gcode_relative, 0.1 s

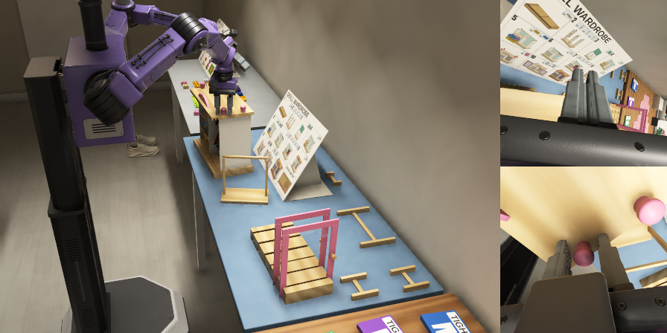R 455 113 274, 0 0 -100, 91 -42 -1, 34. L 574 267 384, 63 -50 -60, 9 -72 69, 4. Base. Camera 125 -1505 962, 22 84 -49, 97 -25 1

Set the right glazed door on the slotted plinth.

T1 G91 G1 X0.2 Y0.2 Z10.3 A0.0 B0.0 C0.0 S34.4
T2 G91 G1 X0.0 Y0.0 Z0.0 A0.0 B0.0 C0.0 S7.2
